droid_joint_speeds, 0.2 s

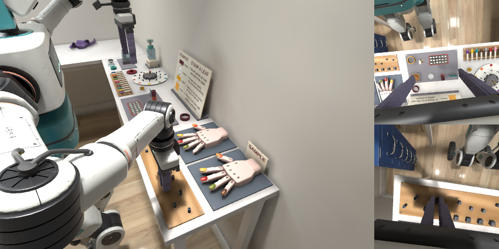R joints 108 78 -121 126 -95 77 -129, 340 -338 31, 0 0 -100, 5 100 0, 11. L joints 126 42 -100 105 -61 97 -118, 403 179 269, 0 0 -100, 0 100 0, 128. Torso joints 323. Base. Camera 214 -725 556, 37 72 -59, 89 -46 0

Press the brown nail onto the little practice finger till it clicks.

[0.00, 0.00, 0.00, 0.00, 0.00, 0.00, 0.00, 1.00, 0.00, 0.00, 0.00, 0.00, 0.00, 0.00, 0.00, 0.00, 0.000, 0.000, 0.000, 0.00]
